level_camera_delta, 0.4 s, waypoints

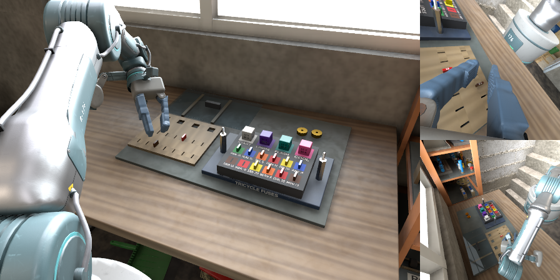R -166 486 695, 28 50 -82, -90 -16 -41, 24. Base. Camera 559, -2 60 80, 100 4 0

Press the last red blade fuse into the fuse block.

R521497510534587502500 B500500500
